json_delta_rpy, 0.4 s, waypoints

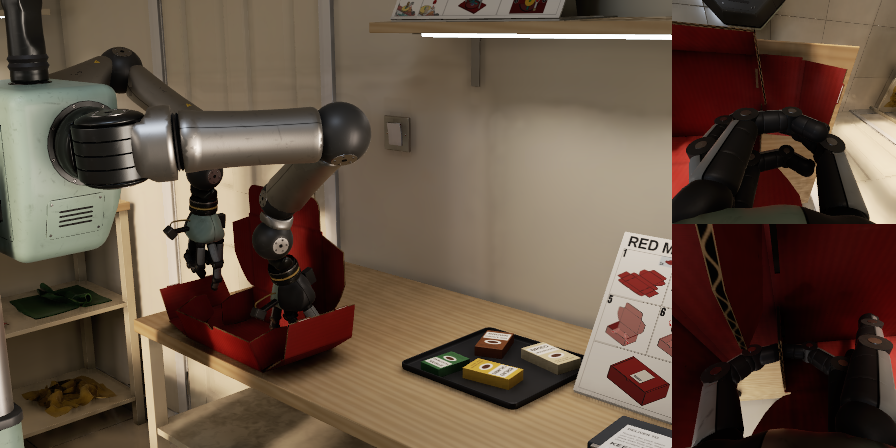R 508 -144 40, 36 4 -93, -2 100 3, 0, tips 0 -11 128, 23 87 141, 0 4 131, -23 83 143. L 446 144 121, 0 16 -99, 1 99 16, 32, tips 0 -1 135, 23 22 98, 0 -51 146, -23 22 101. Base. Camera -553 -1476 685, 63 74 -24, 75 -66 -3

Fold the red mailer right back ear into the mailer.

{"right": {"position": {"x": -0.2, "y": 0.3, "z": -3.7}, "rotation": {"roll": -0.1, "pitch": 0.7, "yaw": 0.2}, "thumb": {"thumb_x": 0.0, "thumb_y": 15.1, "thumb_z": -6.6}, "index": {"index_x": 0.0, "index_y": -0.1, "index_z": 0.1}, "middle": {"middle_x": 0.0, "middle_y": -28.8, "middle_z": -33.0}, "ring": {"ring_x": 0.0, "ring_y": 4.9, "ring_z": -3.6}}, "left": {"position": {"x": -0.5, "y": -1.7, "z": -19.6}, "thumb": {"thumb_x": 0.0, "thumb_y": -0.7, "thumb_z": -0.8}, "index": {"index_x": 0.0, "index_y": -0.1, "index_z": -0.1}, "middle": {"middle_x": 0.0, "middle_y": 0.4, "middle_z": 0.0}, "ring": {"ring_x": 0.0, "ring_y": -0.8, "ring_z": -2.2}}, "base": {"forward": 0.3, "left": 0.6, "turn_left": 0.0}}
